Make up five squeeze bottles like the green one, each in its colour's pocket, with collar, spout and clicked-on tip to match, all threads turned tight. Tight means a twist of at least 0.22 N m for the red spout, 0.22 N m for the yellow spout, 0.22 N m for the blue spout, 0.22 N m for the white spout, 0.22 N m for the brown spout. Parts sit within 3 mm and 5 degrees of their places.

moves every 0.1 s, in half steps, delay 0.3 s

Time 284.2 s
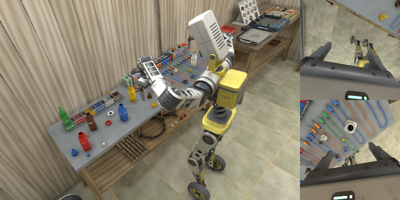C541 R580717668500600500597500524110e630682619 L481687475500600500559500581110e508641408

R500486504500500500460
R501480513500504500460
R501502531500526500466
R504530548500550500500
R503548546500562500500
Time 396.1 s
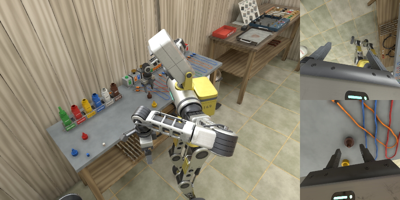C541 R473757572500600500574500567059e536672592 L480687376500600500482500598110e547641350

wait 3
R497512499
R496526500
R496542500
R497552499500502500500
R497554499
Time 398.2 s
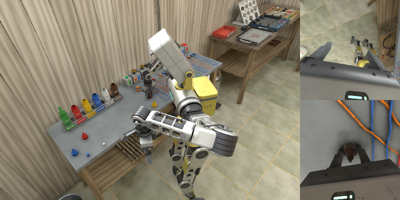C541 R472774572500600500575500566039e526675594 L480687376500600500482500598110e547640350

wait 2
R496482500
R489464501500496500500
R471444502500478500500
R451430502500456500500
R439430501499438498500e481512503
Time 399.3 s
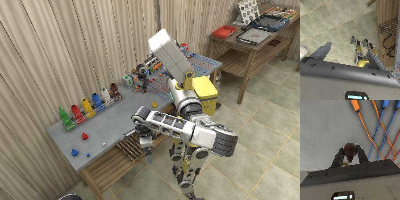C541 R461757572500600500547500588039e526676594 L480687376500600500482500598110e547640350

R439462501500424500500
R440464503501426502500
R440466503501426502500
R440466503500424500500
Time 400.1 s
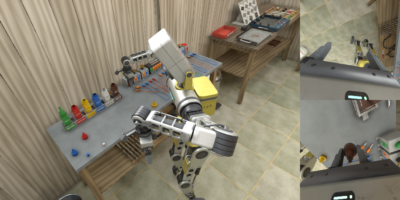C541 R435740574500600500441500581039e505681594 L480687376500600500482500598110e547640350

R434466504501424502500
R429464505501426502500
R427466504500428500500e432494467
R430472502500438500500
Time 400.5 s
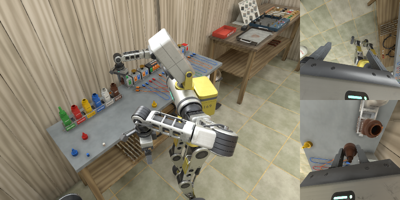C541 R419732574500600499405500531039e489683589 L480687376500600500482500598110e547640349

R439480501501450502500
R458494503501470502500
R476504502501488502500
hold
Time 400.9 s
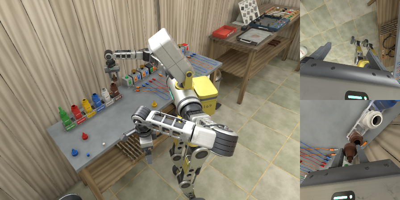C541 R404725575501600499401500485039e475682581 L480687376500600500482500598110e547640349

R498502501
hold
hold
hold
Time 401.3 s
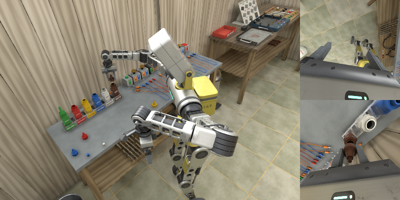C541 R401726575500600500402500480039e473682579 L480687376500600500482500598110e547640349

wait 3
R499510498
R498522496
R497534495
R498538496
R499534498
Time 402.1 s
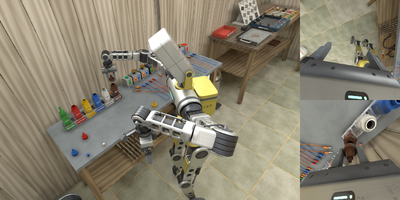C541 R401728575500600500402500480039e473683579 L480687376500600500482500598110e547640349

R500526500
R500518500
R500514500500506500490
R500508500500534500500
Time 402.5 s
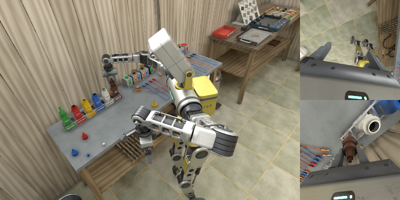C541 R401735574500600500402500480039e473685579 L480687376500600500482500598110e547640349

R500506500500566500500
R498506501500588500500
R498506501500598500500e498494501
R500506500500604500500
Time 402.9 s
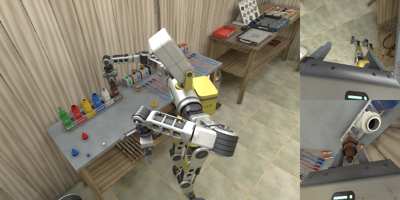C541 R401736574500600500400500497039e473685579 L480687376500600500482500598110e547640349

R500504500500606500500
R498504501500604500500
R498504501500604500500
R500504500500604500500
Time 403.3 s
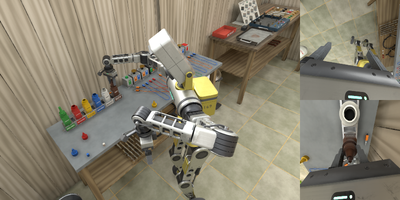C541 R401736574499600500423500564039e473685580 L480687376500600500482500598110e547640350

R500504500500604500500
R500504500500606500500
R500504500500606500500e496494500
R498504501500604500500
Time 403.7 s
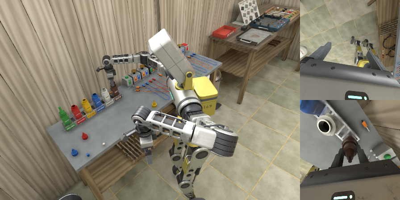C541 R401737574500600500488500599039e473686579 L480687376500600500482500598110e547640350

R498502501500604500500
R499502498500604500500
R499502498500604500500
R500502500500604500500
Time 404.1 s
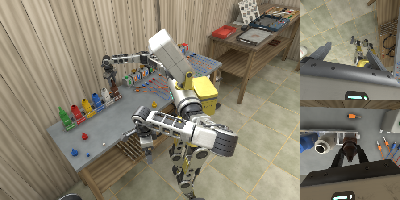C541 R401737574500600500561500580039e473685579 L480687376500600500482500598110e547640350

R500502500500604500500
R498502501500604500500
R497502499500604500500e500494500
R499502498501604502500
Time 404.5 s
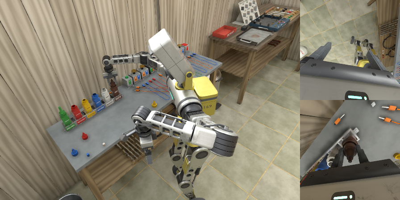C541 R401737574500600500599500515039e473686579 L480687376500600500482500598110e547640350

R500502500501602502500
R498500501500592500500
R498500501500578500500
R499500498501548502500
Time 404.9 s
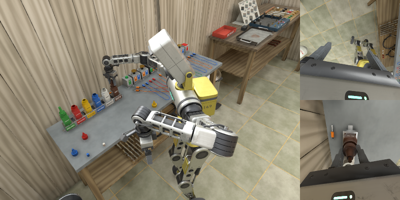C541 R401737574500600500581500442039e473686579 L480687376500600500482500598110e547641350

R500500500501520502512
hold
R500500500498494501500
R499500498498464501500
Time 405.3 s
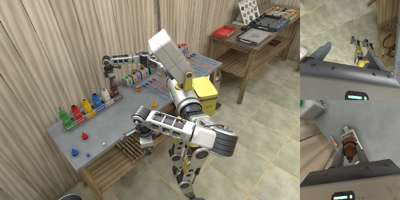C541 R401737574500600500546500411049e473686579 L480687376500600500482500598110e547641350

R500500500500434500500
R500500500500412500500
R500500500500402500500
R500500500500398500500e500496500
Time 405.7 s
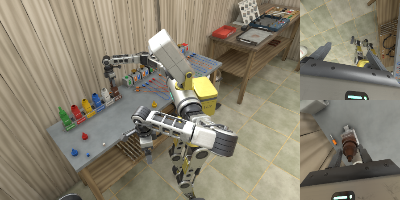C541 R401737574500600500561500420051e473686579 L480687376500600500482500598110e547641350

R500500500500396500500
R500502500500396500500
R500502500500398500500
R500500500500398500500
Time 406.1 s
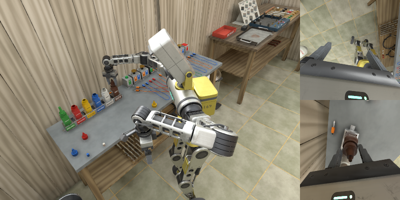C541 R401737574500600500598500480051e473686579 L480687376500600500482500598110e547640350

R500500500500396500500e498494501
R500500500500396500500
R500498500500398500500
R500500500499398498500
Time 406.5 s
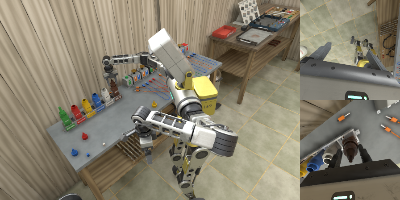C541 R401737574500600500584500554051e473687579 L480687376500600500482500598110e547640349

R500500500501398497500
R500500500500396500500
R500500500500396500500e501492502
R501500502500398500500
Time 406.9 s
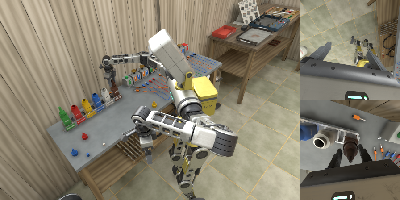C541 R401737574500600500524500597051e473686579 L480687376500600500482500598110e547640350

R500500500500398500500
R500500500500396500500
R500500500500396500500
R500500500500398500500
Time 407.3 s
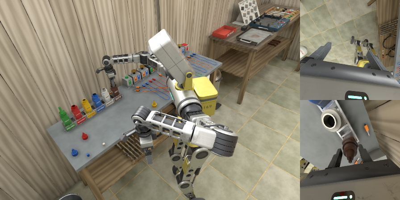C541 R401737574500600500450500587051e473685579 L480687376500600500482500598110e547641350

R500500500500400500500
R500500500500408500500
R500500500500422500481e498492501
R500500500500452500500
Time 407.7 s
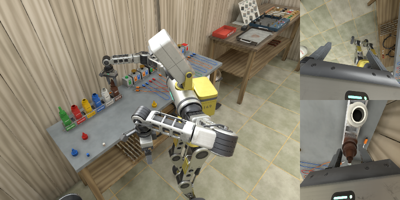C541 R401737574500600500402500519051e473686579 L480687376500600500482500598110e547641350

R500500500500480500500
R500500500500494500500
hold
hold
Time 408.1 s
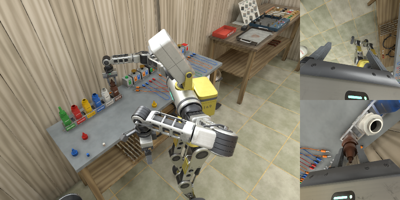C541 R401737574500600500402500481039e473685579 L480687376500600500482500598110e547641350

R500500500500500500490
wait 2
R500500500500534500500
R500500500500570500500
R500500500500590500500
R500500500500598500500
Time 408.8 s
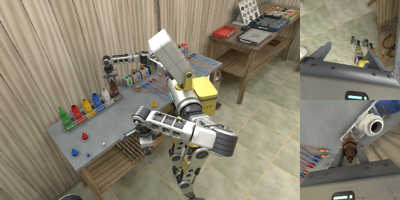C541 R401737574500600500402500480039e473685579 L480687376500600500482500598110e547641350

R500500500500602500500
R500500500500604500500
R500500500500604500500
R500500500500604500500e500494500
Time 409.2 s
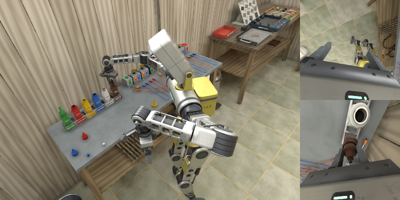C541 R401737574500600500412500548039e473686579 L480687376500600500482500598110e547641350

R499500498500604500500
R499500498498604501500
R501500497498602501500
R499500498498602501500
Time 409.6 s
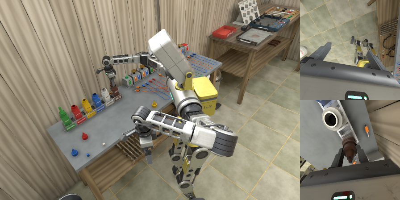C541 R401737575500600501461500592039e473686579 L480687376500600500482500598110e547640350

R499500498498604501500
R499500498498604501500
R499500498499604503500e499494503
R499500498499604503500
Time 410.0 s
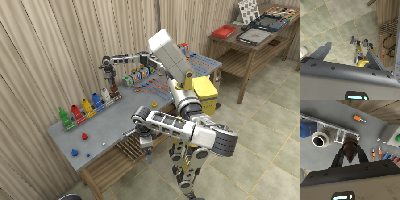C541 R401737575500600500536499593039e473686579 L480687376500600500482500598110e547640350

R499500498499604503500
R499500498498602501500
R499500498498602501500
R497500499501604502500
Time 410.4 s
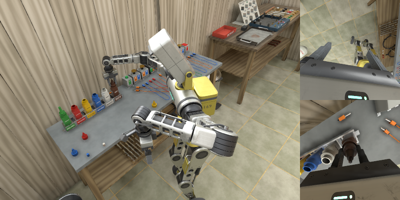C541 R401737575500600500594500533039e473686579 L480687376500600500482500598110e547640350

R497500499501604502500
R498500501499602503500e502494504
R500500500499592503500
R500500500501578502500
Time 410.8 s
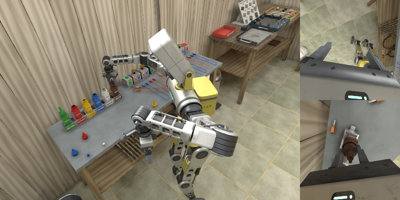C541 R401737574501600500595499468039e473687579 L480687376500600500482500598110e547640350

R500500500501550502500
R498500501500522500511
R498500501500504500500
R500500500500492500500
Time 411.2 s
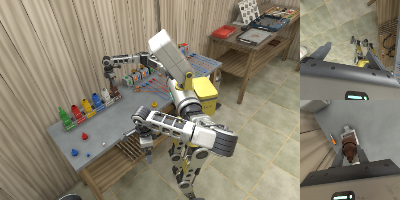C541 R401738574500600500554500416039e473686579 L480687376500600500482500598110e547641350

R500500500501464502500
R500500500500434500500
R500500500500412500500
R500500500500402500500
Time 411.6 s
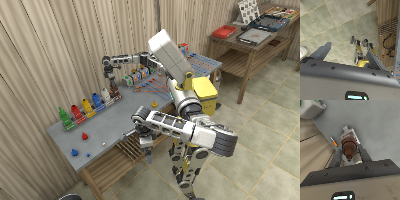C541 R401738574500600500550500413050e473686579 L480687376500600500482500598110e547641350

R501500502500398500500
R500500500500396500500
R500500500500396500500e498492501
R500500500499398498500
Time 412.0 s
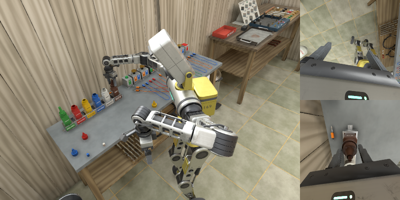C541 R401738574500600500589500453050e473687579 L480687376500600500482500598110e547641350

R500500500499398498500
R502502499500398500500
R500500500500396500500
R500500500500396500500
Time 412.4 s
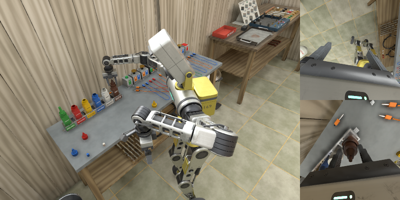C541 R401737574500600500593500537050e473686579 L480687376500600500482500598110e547640350

R500500500500398500500
R500500500500398500500e498492501
R500500500499396498500
R500500500499396498500
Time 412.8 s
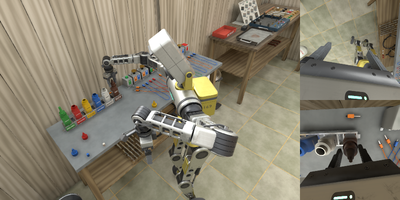C541 R401738574500600500542500591050e473686579 L480687376500600500482500598110e547640350

R500500500500398500500
R500500500500398500500
R500500500500398500500
R500500500500396500500
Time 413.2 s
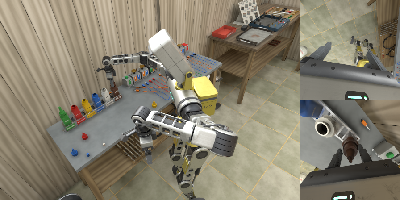C541 R401738574500600500476500597050e473686579 L480687376500600500482500598110e547640350

R500500500500396500500
R500500500500400500500e501492502
R500500500500408500500
R500498500500422500460
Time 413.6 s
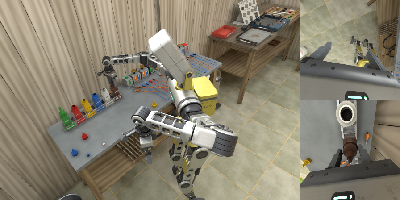C541 R401738574500600500411500545050e473686579 L480687376500600500482500598110e547640350

R500500500500452500460
R500500500500480500461
R500500500500494500500
hold
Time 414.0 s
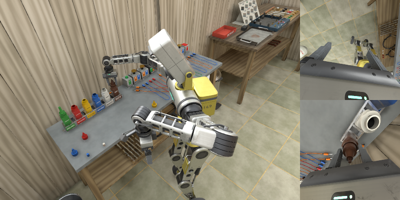C541 R401737574500600500401500489039e473685579 L480687376500600500482500598110e547641350

hold
R500500500500536500500
R500502500500572500500
R500502500500592500500
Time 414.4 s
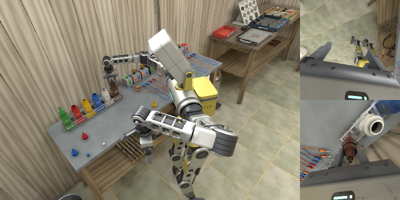C541 R401737574500600500402500480039e473685579 L480687376500600500482500598110e547640350

R500502500500600500500
R500502500500606500500
R500502500500606500500e503496501
R500502500500606500500
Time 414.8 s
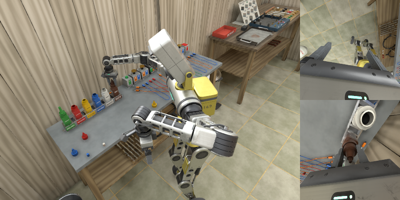C541 R401738574500600500403500523039e473686579 L480687376500600500482500598110e547640350

R500502500500602500500
R500502500500578500500
R500500500498552501500
R500500500498538501500
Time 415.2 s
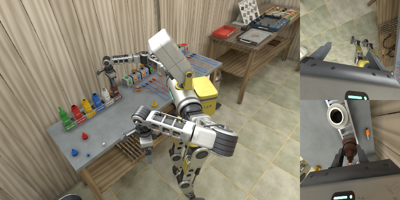C541 R401738574500600501447499585039e473686579 L480687376500600500482500598110e547640350

R499500498500534500500
R499500498500534500500
R500500500498540501500
R500502500498564501500
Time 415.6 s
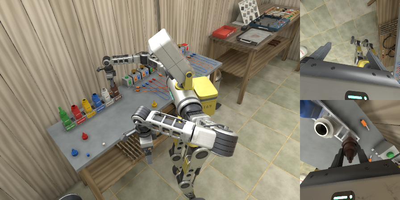C541 R401738575500600500493500600039e473686579 L480687376500600500482500598110e547640350

R499502498500590500500e500494500
R499502498500604500500
R499502498498606501500
R499502498498606501500
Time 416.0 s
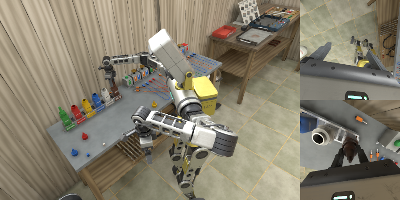C541 R401738575500600500525500597039e473687579 L480687376500600500482500598110e547640350

R499502498499606503500
R499502498499606503500
R499502498498604501500
R497502499498596501500
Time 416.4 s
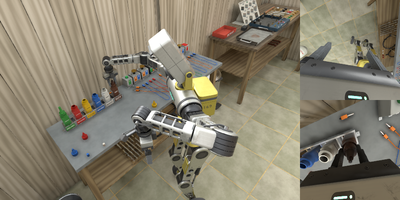C541 R401738575501600500590499543039e473686579 L480687376500600500482500598110e547640350

R497502499501582502500e503498501
R499502498501554502500
R499502498499530503500
R497502499498516501500
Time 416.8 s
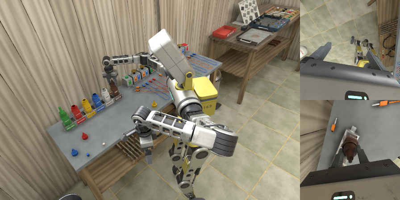C541 R401738575501600500598499480039e473687579 L480687376500600500482500598110e547640350

R497502499498508501500
R497502499498506501500
R499502498498506501500
R499502498499506503500
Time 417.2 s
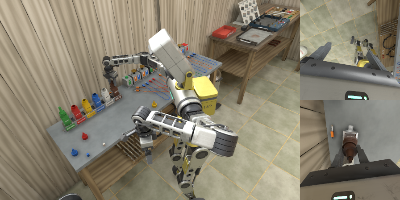C541 R401738574500600500588500453039e473687579 L480687376500600500482500598110e547640350

R497502499501506502500
R497502499500506500500
R497502499498508501500
R498502501499508503500
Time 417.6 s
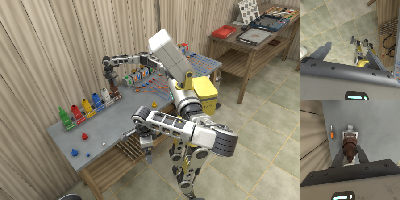C541 R401738574500600500586500448039e473687579 L480687376500600500482500598110e547640350

R498502501499508503500
R500500500500500500500
hold
hold
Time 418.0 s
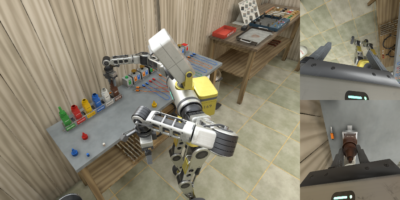C541 R401738574500600500583500445039e473687579 L480687376500600500482500598110e547640350

hold
hold
R500500500500508500500
R500500500500520500500
R498500501500526500500
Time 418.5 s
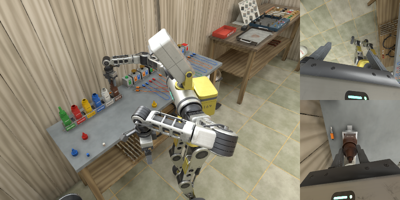C541 R401738574500600500583500445039e473687579 L480687376500600500482500598110e547640350

R498500501500526500500
R497500499500520500500
hold
hold
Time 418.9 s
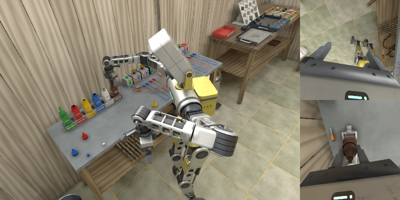C541 R401738574500600500578500437039e473687579 L480687376500600500482500598110e547640350

R500500500500502500511
hold
hold
R500500500
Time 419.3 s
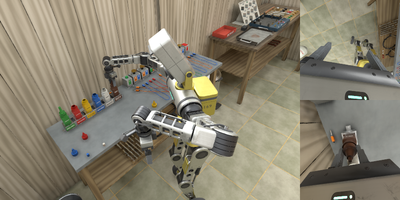C541 R401738574500600500573500432039e473687579 L480687376500600500482500598110e547640350

hold
hold
R500486500
R500468500
R501440502
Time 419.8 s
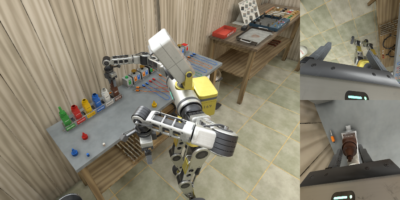C541 R401738574500600500573500431050e473687579 L480687376500600500482500598110e547640350

R506422506500496500500
R523426526500484500500
R542446548500474500500
R555476559500468500500
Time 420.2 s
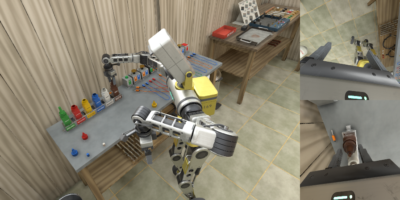C541 R401729575500600500573500431050e472684579 L480687376500600500482500598110e547640350

R556500560500466500500
R556512560499464498500
R555514559499464498500
R555514559500466500500
